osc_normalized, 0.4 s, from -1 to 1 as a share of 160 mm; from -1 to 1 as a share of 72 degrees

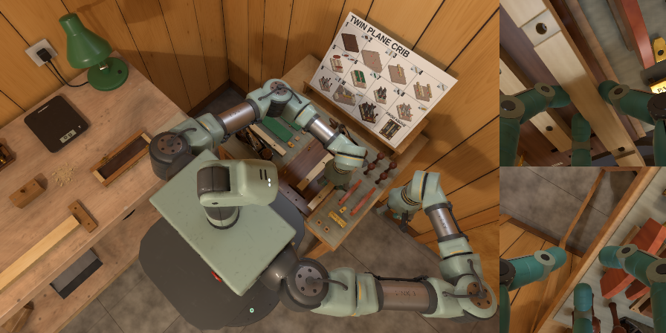R 473 -300 115, -1 0 -100, 0 100 0, 34, tips 0 -25 147, 22 12 147, -22 13 146. L 429 -95 79, 0 0 -100, 0 -100 0, 25, tips 0 24 147, 15 -11 145, -16 -11 145. Base. Camera -53 -159 1153, 28 27 -92, 70 -72 0

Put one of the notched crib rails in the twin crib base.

[0.000, 0.000, 0.000, 0.000, 0.000, 0.000, 0.52, 0.000, 0.000, 0.000, 0.000, 0.000, 0.000, 0.000, 0.000, 0.000, 0.001, -0.001, -0.018, 0.000, 0.000, 0.000, 0.86, 0.000, 0.000, 0.000, 0.000, 0.000, 0.000, 0.000, 0.000, 0.000, 0.000, 0.000, 0.000]
